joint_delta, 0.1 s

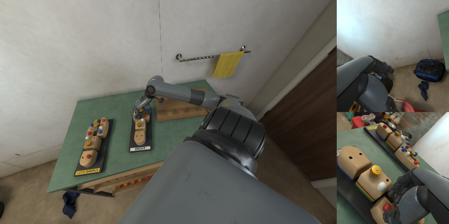R joints -1 61 -6 115 79 -67 -34, 484 -320 81, -2 -4 -100, 56 83 -5, 25, tips 17 27 123, 26 72 125, 6 66 124, -13 40 66. L joints -10 63 45 133 75 -98 20, 415 443 356, 0 0 -100, -100 0 0, 96, tips 17 13 122, 29 -106 123, 6 -107 125, -18 -107 121. Torso joints 658. Base. Head -52 50. Camera 98 -61 628, 39 -51 -77, -79 -61 0

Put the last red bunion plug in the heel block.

R445529580510550484478497t500500500i500495500m500500500r500500500 L500500501502500499501500 B500500500
